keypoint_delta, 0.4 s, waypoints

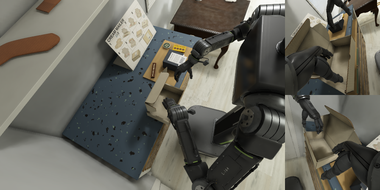R 143 818 454, 3 93 -38, -98 -3 -17, 74, tips 13 -4 105, 18 83 105, 3 83 105, -10 83 102, -23 82 89. L 51 825 272, -3 100 -4, 26 -3 -97, 70, tips 13 -1 105, 18 -84 106, 3 -83 105, -11 -83 102, -23 -82 89. Base. Camera 1759, -13 91 40, 99 14 0

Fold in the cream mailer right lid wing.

R514506591479467421468472474t500499500i500500500m500501500r500500500l500501499 L486528517494503510491498499t500500500i500503500m500503500r500501500l500500500 B500500500
